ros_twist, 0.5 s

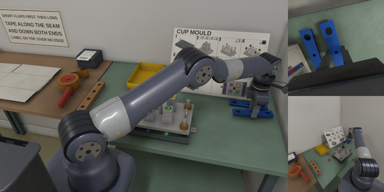R 504 -509 30, 0 0 -100, -99 -11 0, 31. Base. Camera -297 -297 681, 76 24 -61, 27 -96 -5

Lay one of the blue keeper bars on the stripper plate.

twist: {linear: {x: -0.049, y: 0.175, z: 0.147}, angular: {x: -0.02, y: -0.01, z: -0.63}}
gripper: {position: 0.000}
cmd_vel: {linear: {x: 0.000, y: 0.000}, angular: {z: 0.000}}
